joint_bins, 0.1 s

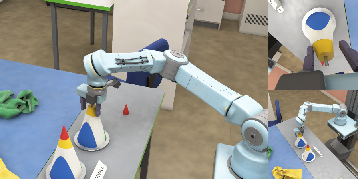R joints 36 81 102 87 143 -127 -155, 627 26 960, 0 1 -100, 96 -28 0, 55. Torso joints 499. Camera 281 1021 1722, 18 -83 -53, -97 -25 7

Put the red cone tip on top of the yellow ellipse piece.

128 127 128 128 129 128 128 195 128
